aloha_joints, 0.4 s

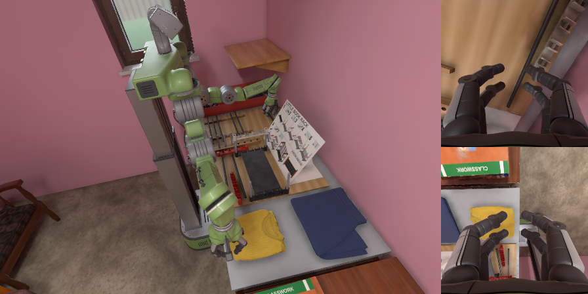R joints 85 15 88 12 115 153 -149, 127 -688 272, 0 0 -100, -100 0 0, 23, tips 18 -20 147, 18 19 147, -18 19 147, -18 -20 146. L joints 3 21 45 33 128 127 -30, 607 249 92, -4 12 -99, 94 33 0, 34, tips 18 25 146, 18 -25 147, -18 -25 147, -18 25 147. Torso joints 712. Base. Camera 138 -988 952, 4 75 -66, 98 -17 -13
[0.044, 0.370, 0.786, 0.582, 2.233, 2.216, -0.515, 0.27, 0.018, 0.025, 0.146, 0.018, -0.025, 0.147, -0.018, -0.025, 0.147, -0.018, 0.025, 0.147, 1.478, 0.259, 1.540, 0.210, 2.010, 2.679, -2.609, 0.18, 0.018, -0.020, 0.147, 0.018, 0.019, 0.147, -0.018, 0.019, 0.147, -0.018, -0.020, 0.146, 0.712, 0.000, 0.000, 0.000]

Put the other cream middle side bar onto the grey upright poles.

[0.057, 0.427, 0.737, 0.551, 2.253, 2.165, -0.556, 0.18, 0.018, 0.018, 0.144, 0.018, -0.015, 0.144, -0.018, -0.015, 0.144, -0.018, 0.014, 0.144, 1.477, 0.256, 1.539, 0.213, 2.011, 2.676, -2.606, 0.18, 0.018, -0.020, 0.147, 0.018, 0.020, 0.147, -0.018, 0.019, 0.147, -0.018, -0.020, 0.146, 0.712, 0.000, 0.000, 0.000]
